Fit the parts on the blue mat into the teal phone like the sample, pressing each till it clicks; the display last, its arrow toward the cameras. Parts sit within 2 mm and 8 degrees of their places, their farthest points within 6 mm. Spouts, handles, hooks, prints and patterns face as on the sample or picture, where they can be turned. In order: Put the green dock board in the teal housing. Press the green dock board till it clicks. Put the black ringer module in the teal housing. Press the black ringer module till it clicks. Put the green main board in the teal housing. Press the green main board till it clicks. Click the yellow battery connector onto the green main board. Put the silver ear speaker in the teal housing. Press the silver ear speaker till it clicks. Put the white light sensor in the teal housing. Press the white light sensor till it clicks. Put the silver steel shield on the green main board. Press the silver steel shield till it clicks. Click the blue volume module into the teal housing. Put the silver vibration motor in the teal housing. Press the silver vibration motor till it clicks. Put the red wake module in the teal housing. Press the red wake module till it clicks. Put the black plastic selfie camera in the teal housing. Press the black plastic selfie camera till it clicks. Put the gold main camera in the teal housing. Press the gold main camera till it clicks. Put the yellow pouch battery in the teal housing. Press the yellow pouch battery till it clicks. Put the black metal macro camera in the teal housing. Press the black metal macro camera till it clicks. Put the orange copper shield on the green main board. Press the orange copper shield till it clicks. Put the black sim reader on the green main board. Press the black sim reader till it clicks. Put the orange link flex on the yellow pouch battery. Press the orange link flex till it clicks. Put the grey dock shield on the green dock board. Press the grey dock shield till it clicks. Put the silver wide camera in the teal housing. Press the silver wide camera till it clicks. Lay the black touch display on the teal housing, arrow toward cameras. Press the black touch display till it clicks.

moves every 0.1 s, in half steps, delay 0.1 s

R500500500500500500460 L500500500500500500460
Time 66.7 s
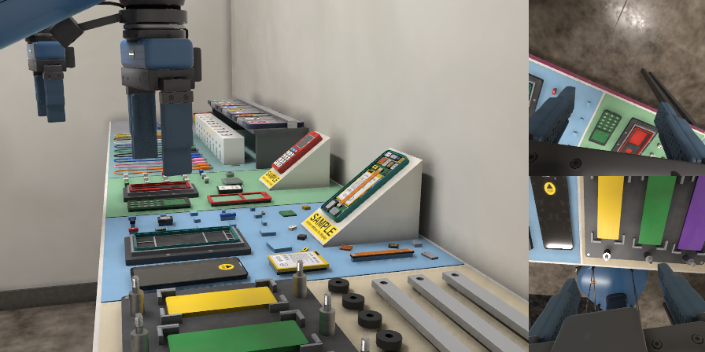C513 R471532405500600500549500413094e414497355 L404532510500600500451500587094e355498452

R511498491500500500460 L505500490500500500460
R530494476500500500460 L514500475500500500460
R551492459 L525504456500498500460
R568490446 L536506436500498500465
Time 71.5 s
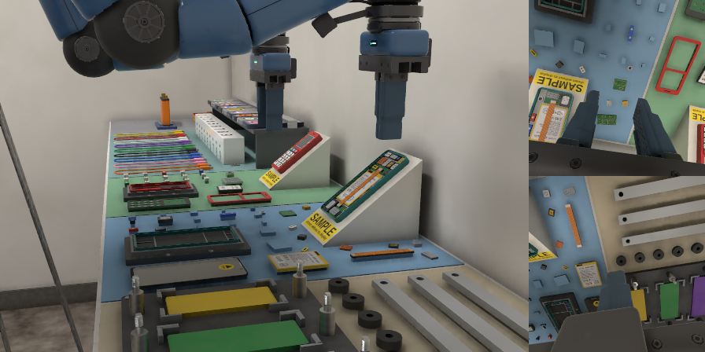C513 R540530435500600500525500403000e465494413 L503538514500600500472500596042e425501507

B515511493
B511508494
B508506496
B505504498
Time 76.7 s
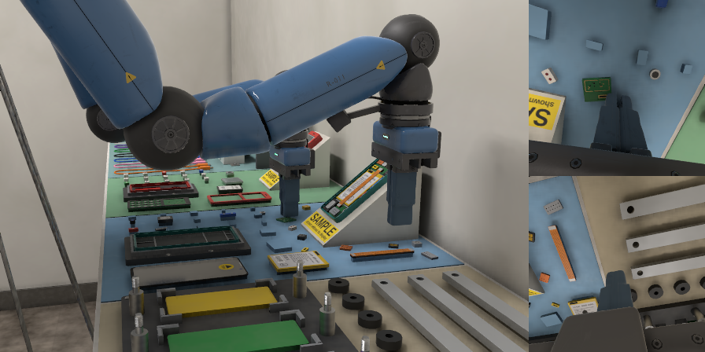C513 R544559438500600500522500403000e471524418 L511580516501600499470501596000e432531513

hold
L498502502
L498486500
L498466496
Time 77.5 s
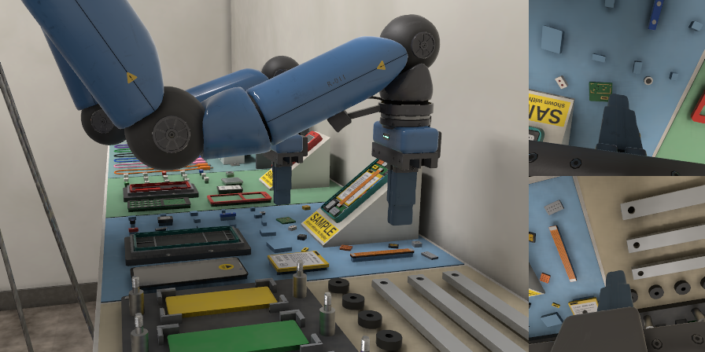C513 R545559438500600500522500403000e471524419 L506573513501600500470500596000e429532512

L426496435500502502500
L422498433500502502500
L420500431500502500500
L421500429500504500500
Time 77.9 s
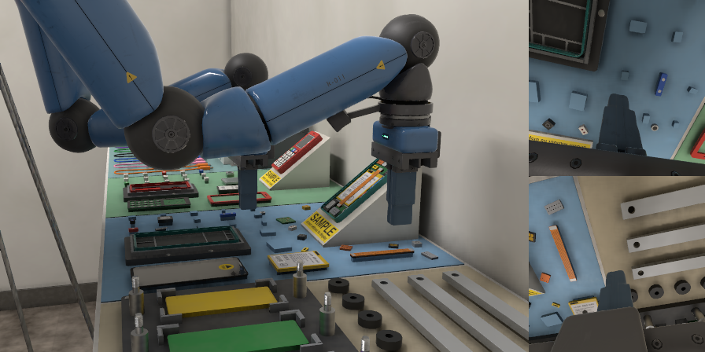C513 R545559438500600500522500403000e471524419 L490572499500600500472500596000e415535510

L421500429
L420502431498502502500
L420502431498502502500
L422500431498502500500
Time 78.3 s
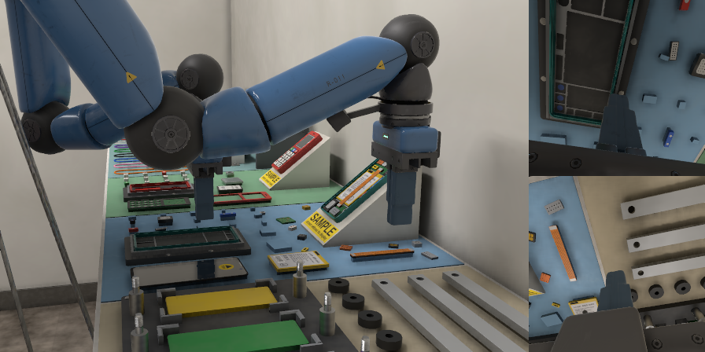C513 R545559438500600500522500403000e471524419 L472572484500600500474500597000e402536512

L426500433498502500500
L434502441500502502500
L451506455500502502500
L468508470
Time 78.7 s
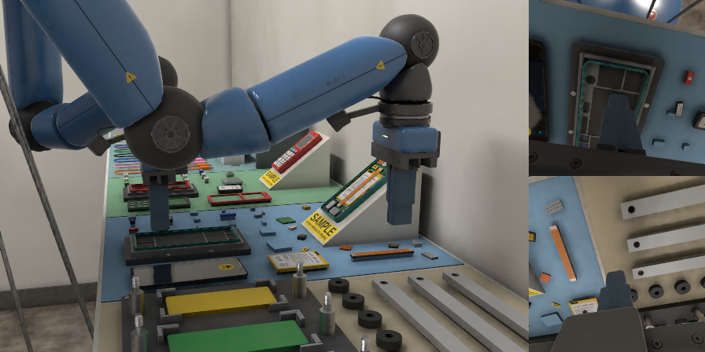C513 R544559438500600500522500403000e471524419 L456572471500600501476499597000e396536517

L485504485
hold
L500500498
hold
hold
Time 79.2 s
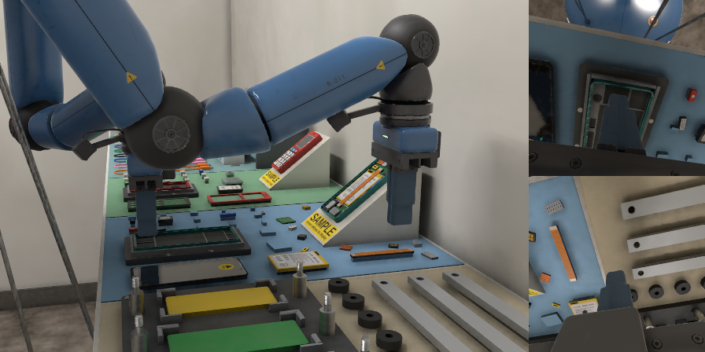C513 R545559438500600500522500403000e471524419 L453573468500600500476500597000e395536518

hold
L513496511500500500540
L530492524500498500540
L550494537500494500540
L563498546500494500540
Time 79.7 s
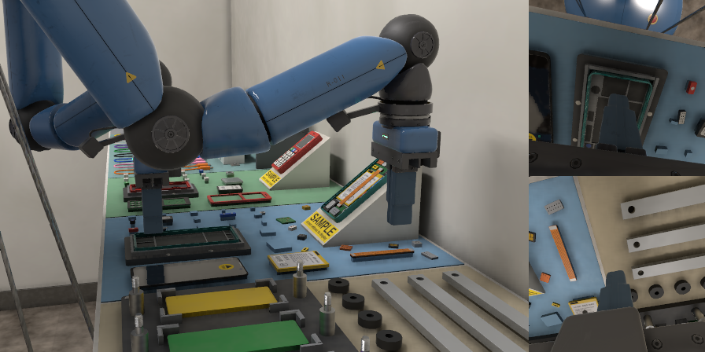C513 R544559438500600500522500403000e471524418 L456572470500600500475500597000e396536517

L573500555500494500540
L576500559500492498500
L578500559500492498500
L578498559502492498500
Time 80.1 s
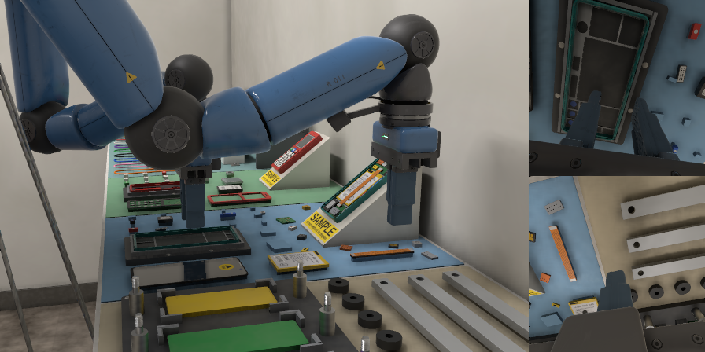C513 R545559438500600500522500403000e471524418 L472572481500600499470500595042e402536512

L578498559502492500500
L578500559502492500500
L580500559500492498500
L578500559500492498500
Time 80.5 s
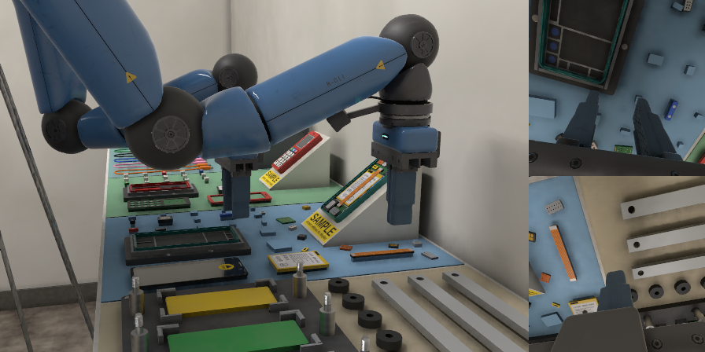C513 R545559438500600500522500403000e471524418 L489572494499600500465500594042e414535509

L573502555502492498500
L565504548502494498500
L548504537500496500500
L532504524500496500500
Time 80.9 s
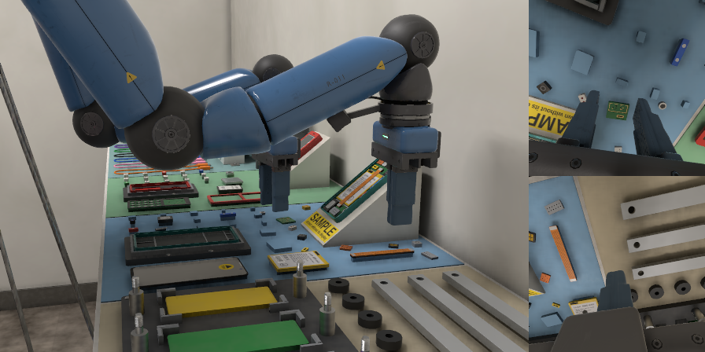C513 R545559438500600500522500403000e471524418 L505573506500600500459500591042e428533510

L515504511
hold
hold
hold
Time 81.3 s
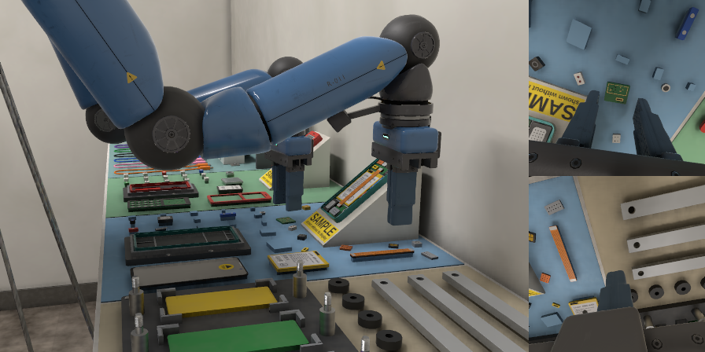C513 R545559438500600500522500403000e471524419 L510573509500600500458500591042e431531511

hold
hold
L502514500
L502528500
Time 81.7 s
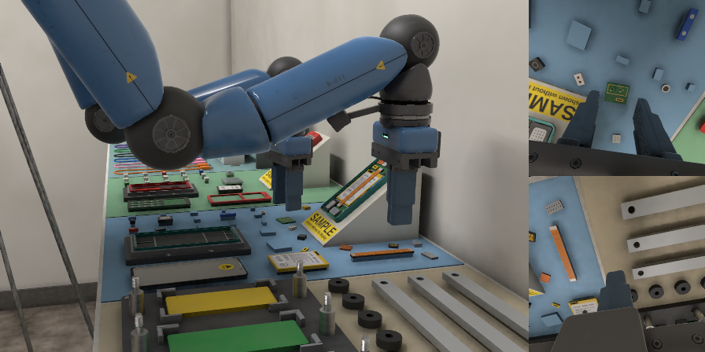C513 R545559438500600500522500403000e471524418 L510574509500600500458500591042e431532511

L500530500
L500524500
L500514500
L500506500
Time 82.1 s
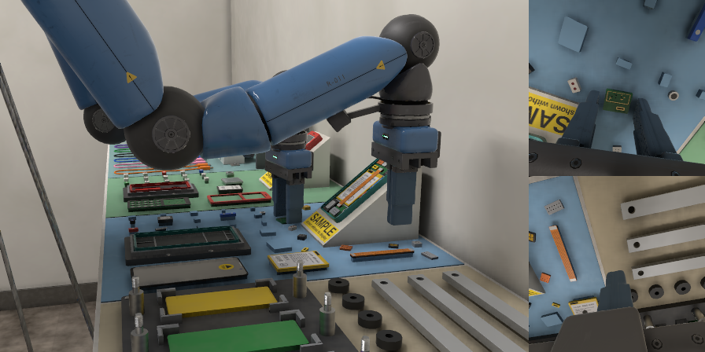C513 R545559438500600500522500403000e471524418 L510580509500600500458500591042e431532511

hold
hold
L500500500500502500460
L500500500500502500460
L500498500500500500460
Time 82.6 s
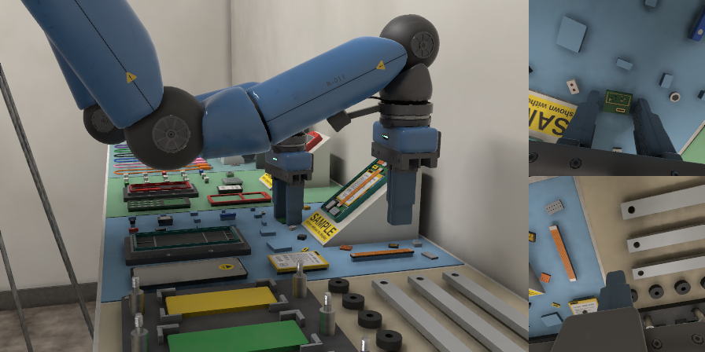C513 R545559438500600500522500403000e471524418 L510580509500600500458500591042e431532511

hold
hold
L500500500500500500470
L500498500
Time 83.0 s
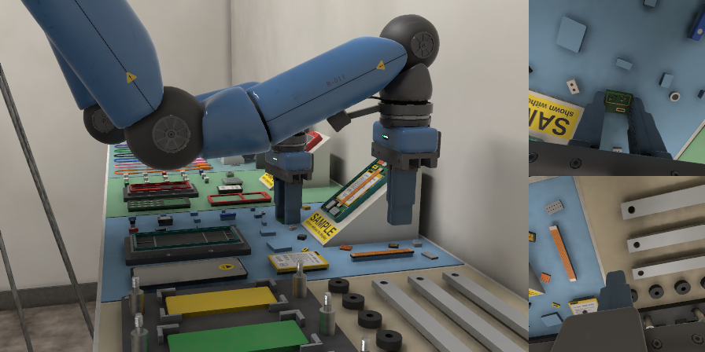C513 R545559438500600500522500403000e471524418 L510580509500600500458500591029e431532511

L498482500
L496464498
L487464489
L471472478500502500500
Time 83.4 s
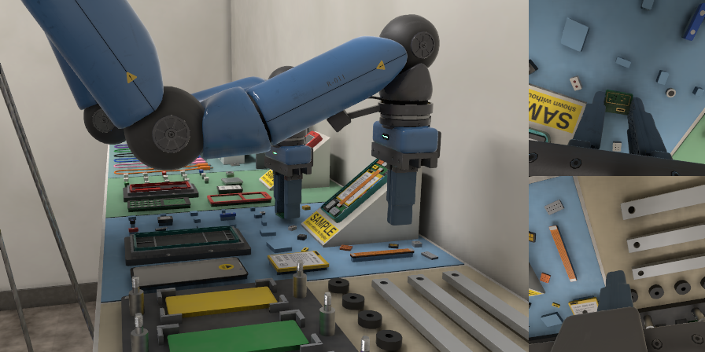C513 R545559438500600500522500403000e471524418 L510576509500600500458500591029e431532511

L450482463500506500500
L435490452500508500500
L427496445500508500500
L424498443500506500500
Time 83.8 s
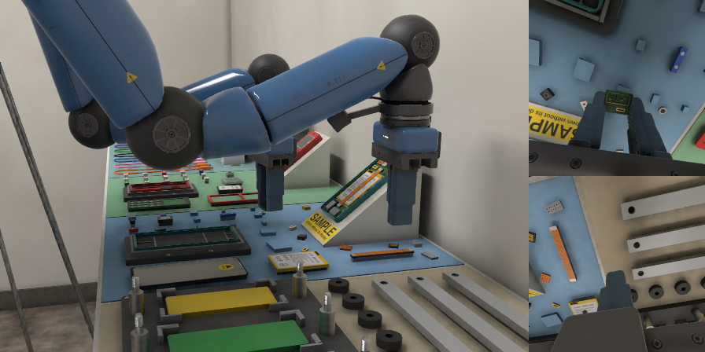C513 R545559438500600500522500403000e471524419 L500572502501600500462500592029e423534510

L422500441500508502500
L420500441498508502500
L422500441498508500500
L422500441500508500500
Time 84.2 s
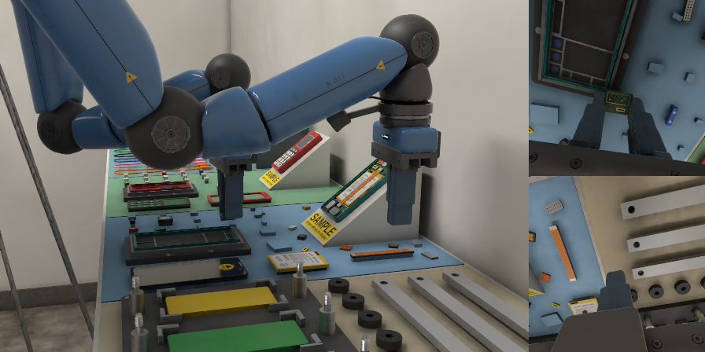C513 R545559438500600500522500403000e471524418 L482572489500600500467500594029e409536510

L422500441500508502500
L422500441498508502500
L427502445498506502500
L435504452500506500500
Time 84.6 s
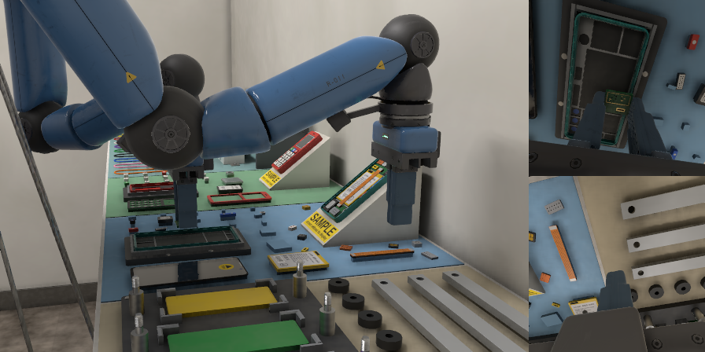C513 R545559438500600500522500403000e471524419 L465572476501600500473500596029e398536514

L452504463
L468506474498504502500
L485504485498502502500
hold
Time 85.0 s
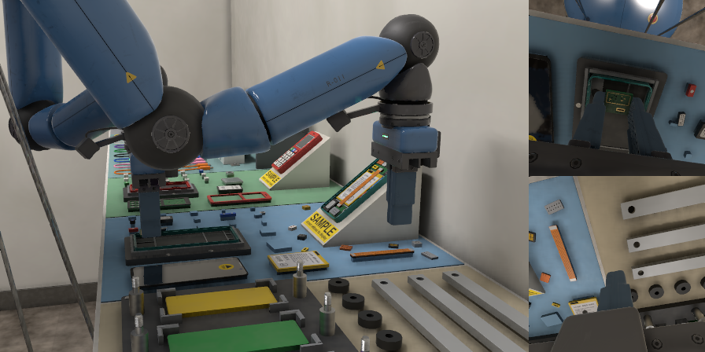C513 R545559438500600500522500403000e471524419 L454573468500600500476500597029e395536518

hold
hold
L500506500
L500514498
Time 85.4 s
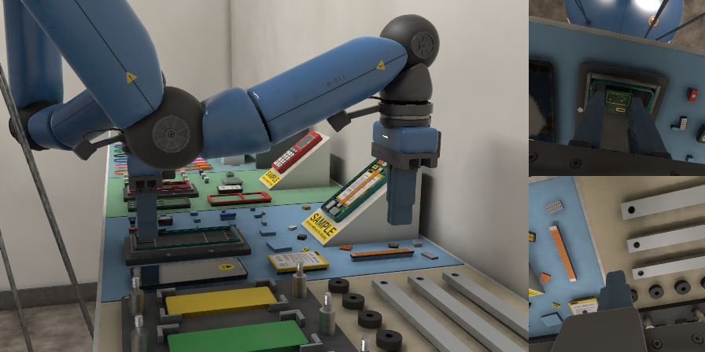C513 R545559438500600500522500403000e471524418 L453573468500600500476500597029e395536518

L500516498
L500514500
L500510500
L500508500500500500510
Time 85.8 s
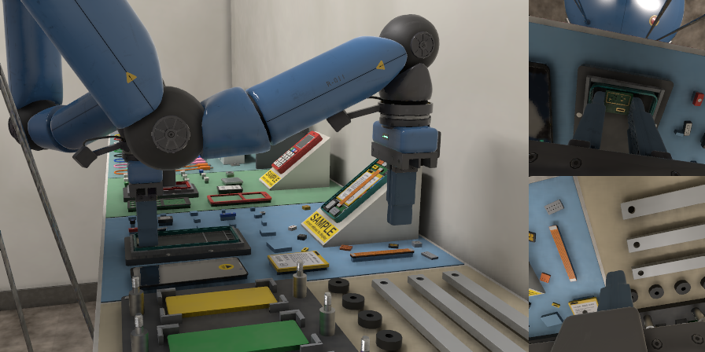C513 R545559438500600500522500403000e471524418 L453576468500600500476500597029e395536518

L500504500500500500504
hold
hold
L500498500
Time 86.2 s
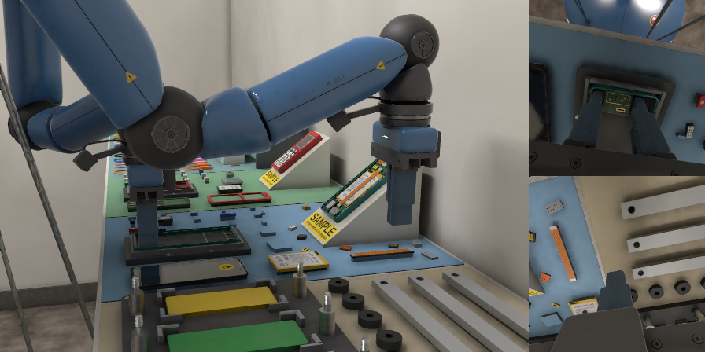C513 R545559438500600500522500403000e471524418 L453577468500600500476500597039e394536518

L500490500
L500482500500500500467
hold
L498496500
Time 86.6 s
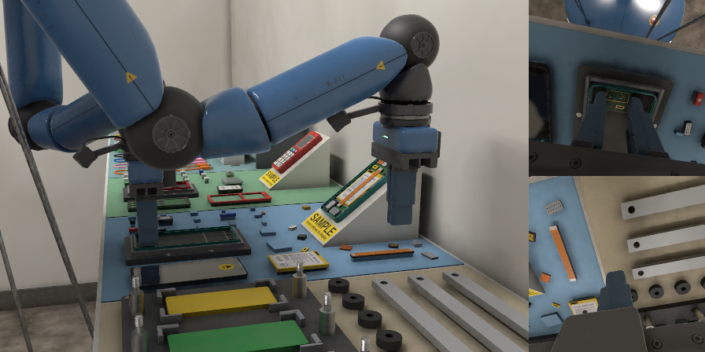C513 R545559438500600500522500403000e471524418 L453575468500600500476500597019e395536518

hold
L498500500
L500506500
L500514500
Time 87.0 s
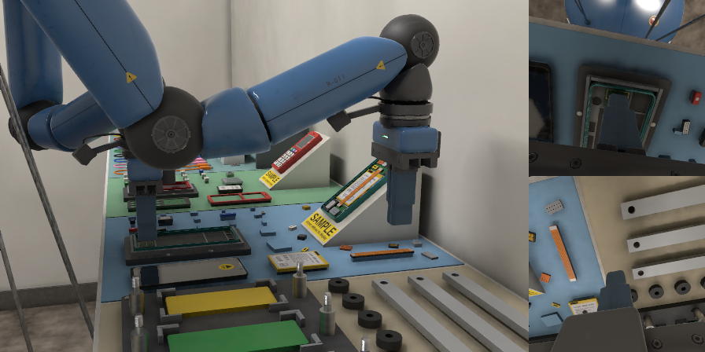C513 R545559438500600500522500403000e471524418 L453575468500600500476500597000e395536518

L500518500
L500520500
L498526500
L498532500
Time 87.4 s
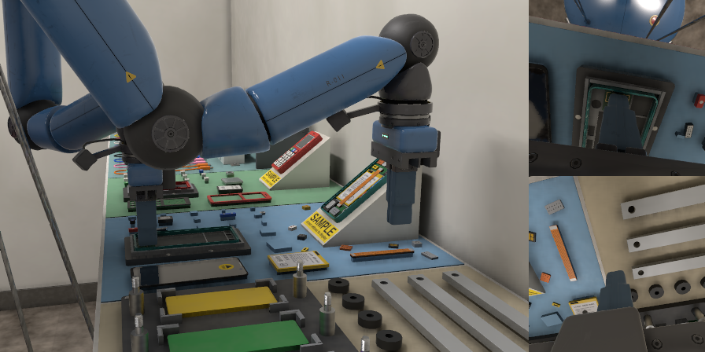C513 R544559438500600500522500403000e471524419 L453577468500600500476500597000e394536519

L498534500
hold
hold
hold
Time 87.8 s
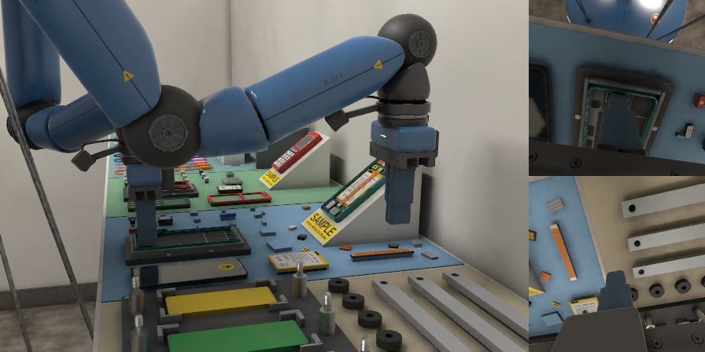C513 R544559438500600500522500403000e471524419 L453577468501600500476500597000e394536519

L498518500
L500502500
L500488500
L500476502500500500534
L497474516
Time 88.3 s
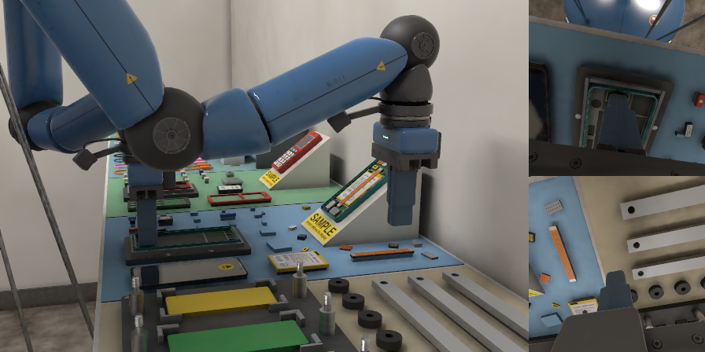C513 R545560438500600500522500403000e471524418 L454576468500600500476500597000e395536518

L498482536
L500490560
L501498578500502500500
L500500590
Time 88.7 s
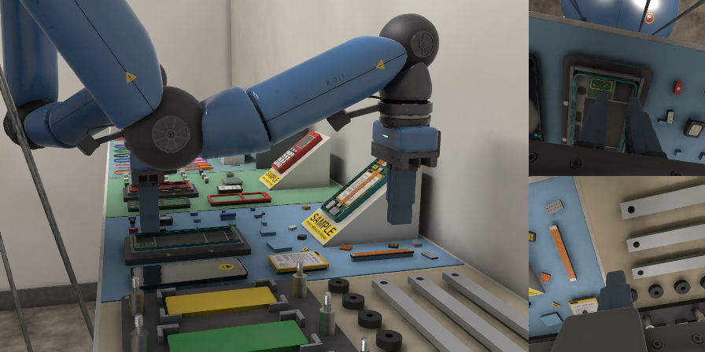C513 R544559438500600500522500403000e471524418 L453572475500600500476500597030e391535520

L500500594500502500500
L500502590
L501506580
L500508562
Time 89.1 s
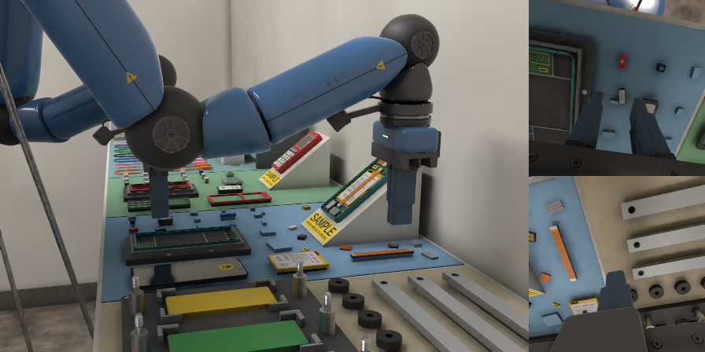C513 R545559438500600500522500403000e471524419 L454572495500600499478501597034e380533519

L501508542
L501504522
hold
hold
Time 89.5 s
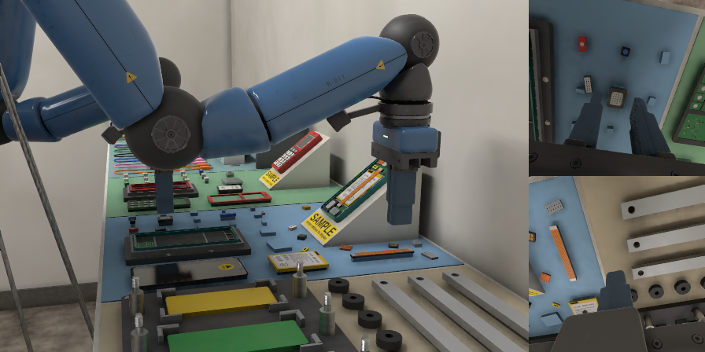C513 R545559438500600500522500403000e471524418 L454573505500600499478501598034e377533515

hold
L500510498
L500518496500502500500
L500518498
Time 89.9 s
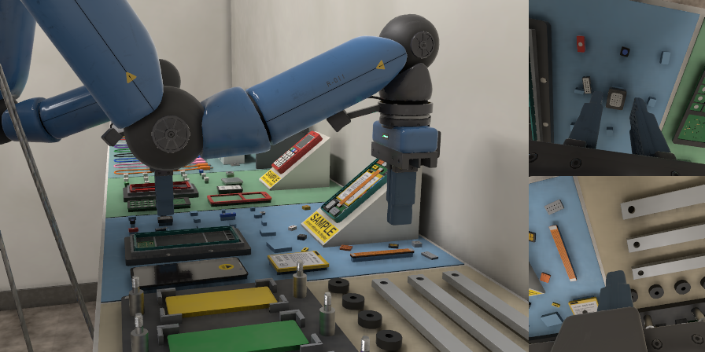C513 R545559438500600500522500403000e471524418 L454575505500600500478500598034e376533515

L500512498
L500508500
L500506500
hold
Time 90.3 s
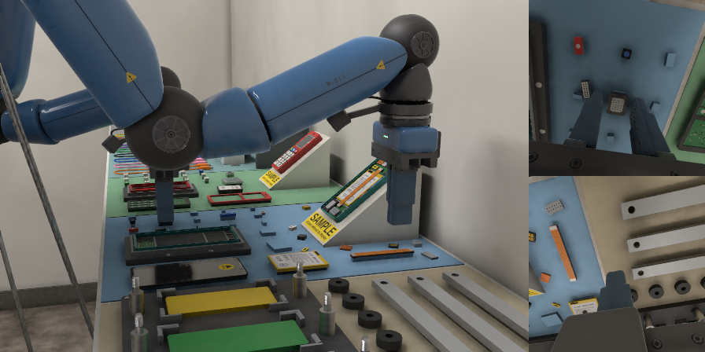C513 R545559438500600500522500403000e471524418 L454577504500600500479500598034e376532516

hold
L500500500500500500466
hold
hold
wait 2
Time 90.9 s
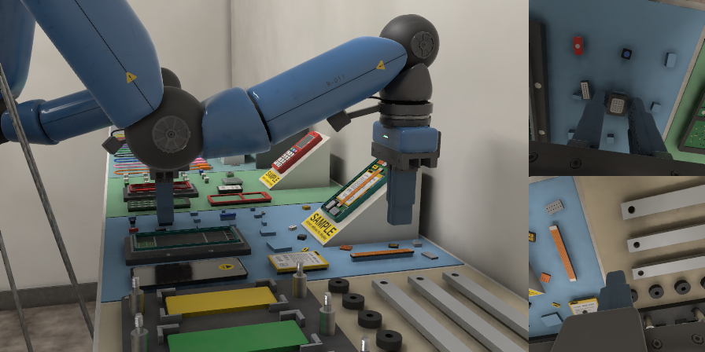C513 R545559438500600500522500403000e471524418 L454578504500600500479500598023e376532516

hold
L500498500
L500488500
L498478496
L497474480
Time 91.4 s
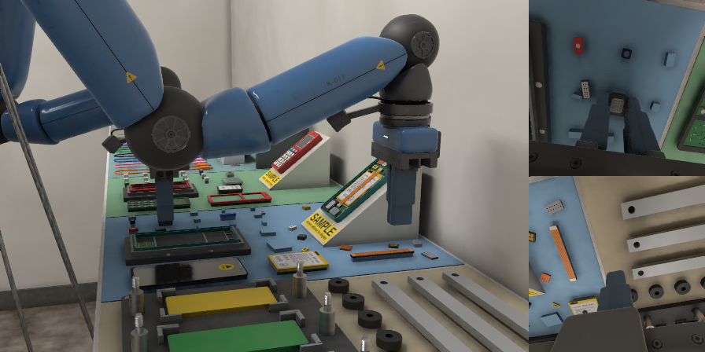C513 R545559438500600500522500403000e471524418 L454577504500600500479500598021e376532515

L497476460500498500500
L494486433
L492494411
L490500405500498502500
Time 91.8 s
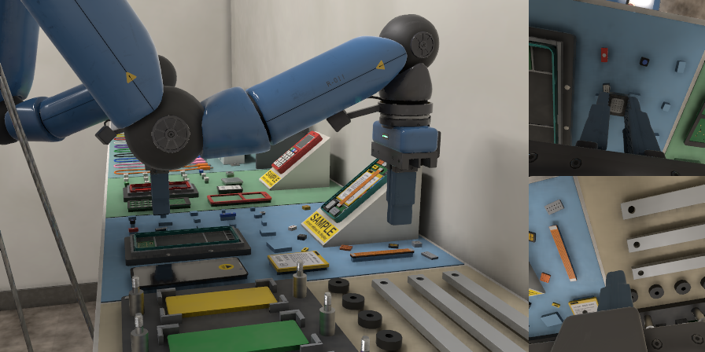C513 R545559438500600500522500403000e471524419 L453572496501600500478500598021e379533519

L492502411
L495504429498498500500
L495506454
L498504476
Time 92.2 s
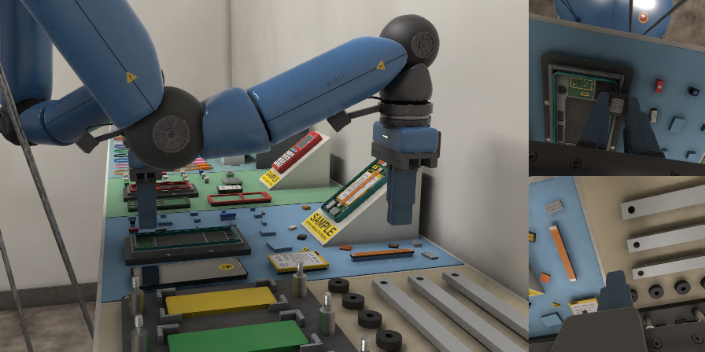C513 R545559438500600500522500403000e471524419 L451572477500600501477499597021e388535522

hold
hold
hold
L500504500
